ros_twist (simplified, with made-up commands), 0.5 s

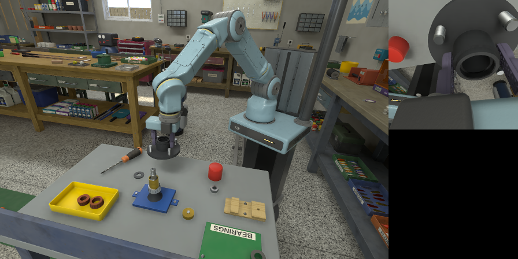R 655 -9 138, 0 0 -100, 54 -84 0, 51. Camera 1024 470 505, -63 -63 -46, -72 70 3

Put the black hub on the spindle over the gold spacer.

twist: {linear: {x: 0.148, y: 0.122, z: 0.092}, angular: {x: 0.00, y: 0.00, z: 0.00}}
gripper: {position: 0.042}
